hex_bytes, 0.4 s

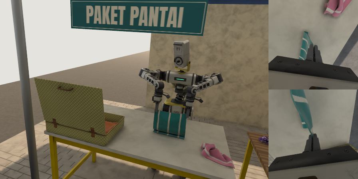R 219 588 1433, -3 99 -10, -32 -11 -94, 3. L 452 588 1354, -4 99 -10, -32 -10 -94, 3. Base. Camera 808, 2 28 96, 100 -6 0

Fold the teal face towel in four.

7FD6156DE9187FA7FFFFF7FC6196D591F7F5802F44800800800
